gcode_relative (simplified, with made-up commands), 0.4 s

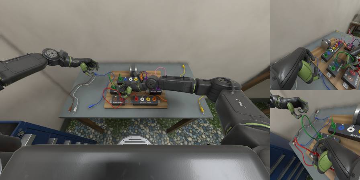R 377 99 89, -57 68 -46, 82 47 -33, 0, tips 15 36 105, 23 56 109, 6 45 62, -11 43 56, -23 42 51. L 518 254 153, -24 -54 -81, -91 42 -1, 12, tips 17 -28 107, 17 -66 108, 6 -44 74, -10 -40 66, -22 -39 60. Base. Head 0 56. Camera 94 2 586, 56 0 -83, 0 -100 0

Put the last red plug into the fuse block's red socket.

T1 G91 G1 X0.2 Y0.1 Z-9.5 A1.5 B0.0 C-0.4 S0.0
T2 G91 G1 X0.0 Y0.0 Z0.0 A0.0 B0.0 C0.0 S12.3
